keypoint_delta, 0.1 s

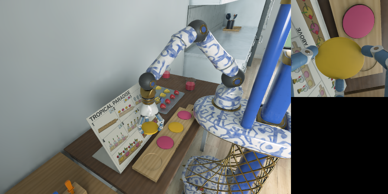R -2 555 627, 0 100 0, 21 0 -98, 83, tips 0 -50 146, 44 26 146, -41 24 147. Base. Camera 691, -2 52 85, 100 4 0

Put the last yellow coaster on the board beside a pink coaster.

R487529451500501484494500512t500507499i491494499m508495499 B500500500
